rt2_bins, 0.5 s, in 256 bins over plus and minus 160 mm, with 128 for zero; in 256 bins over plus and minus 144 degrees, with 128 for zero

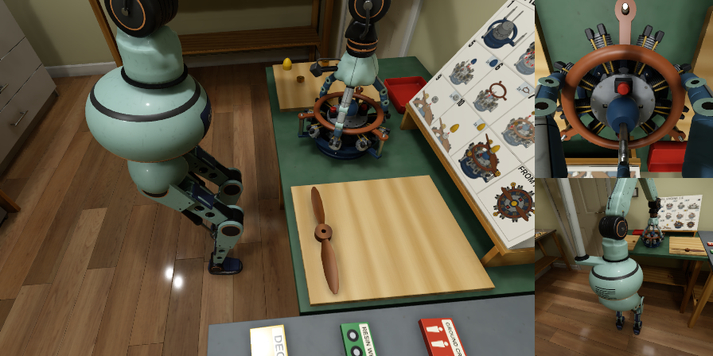R 424 -167 896, -1 1 -100, 49 87 1, 142, tips 0 -89 142, 76 44 142, -77 43 142. Base. Camera 194 -765 1342, 3 67 -74, 100 -8 -4

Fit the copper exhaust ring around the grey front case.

0 128 128 125 128 128 128 0 128 110 120 154 141 119 104 141 119 128 128 128
